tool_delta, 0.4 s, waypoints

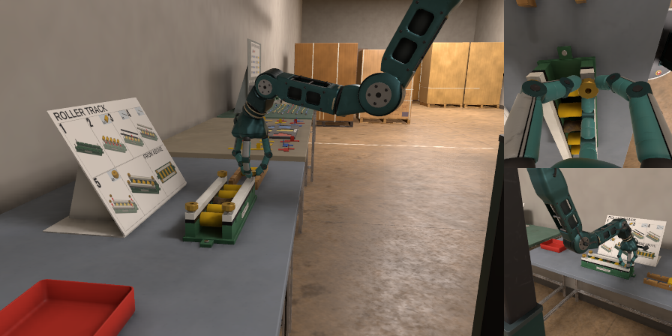R -3 266 1080, 1 100 0, 73 -1 -68, 21, tips 0 -19 151, 16 9 152, -16 9 151. Base. Camera 349, 0 23 97, 100 0 0

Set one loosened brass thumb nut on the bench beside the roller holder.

R500500497501499496485t500510495i485493492m513492494 B500500500
